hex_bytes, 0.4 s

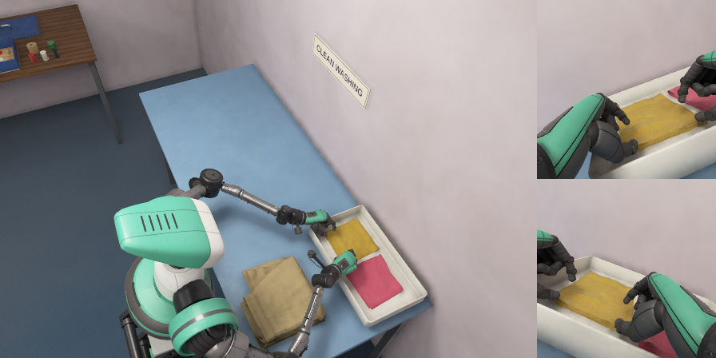R 342 1474 808, 22 81 55, 80 -47 38, 17, tips 15 25 124, 15 69 126, 7 44 74, -10 40 66, -21 39 60. L 290 1474 926, 56 81 -19, -80 47 -37, 16, tips 15 -25 124, 15 -69 126, 7 -43 74, -10 -40 66, -21 -39 59. Base. Camera 2320, 2 77 63, 100 -2 0

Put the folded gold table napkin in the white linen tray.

831848775800800800D1180080080080480D80080080080080080080080080080083B7B177D7FB7FB7E7D2A80A8127FF800800800800800800800800800800800800800800800
